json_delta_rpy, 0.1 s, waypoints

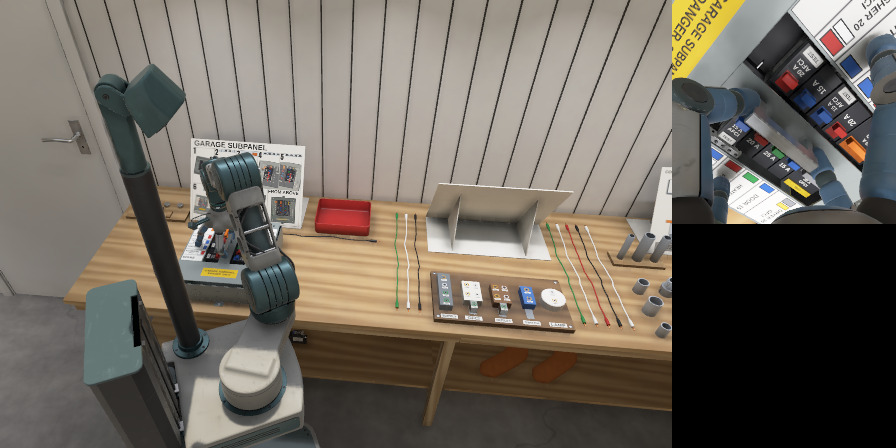R 98 534 906, 0 1 -100, 44 90 1, 65, tips 0 -41 156, 97 0 156, 0 43 157, -97 0 156. Base. Camera 23 -620 1939, 27 71 -65, 94 -35 1

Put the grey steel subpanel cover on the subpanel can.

{"arm": {"position": {"x": 0.1, "y": -0.3, "z": -5.4}, "rotation": {"roll": -0.1, "pitch": 0.0, "yaw": 0.0}, "grip": 0.31, "thumb": {"thumb_x": 0.0, "thumb_y": 32.5, "thumb_z": -14.9}, "index": {"index_x": 0.5, "index_y": 0.0, "index_z": -0.3}, "middle": {"middle_x": 0.0, "middle_y": -49.2, "middle_z": -27.4}, "ring": {"ring_x": -0.1, "ring_y": 0.0, "ring_z": -0.1}}, "base": {"forward": -0.4, "left": 0.0, "turn_left": 0.0}}
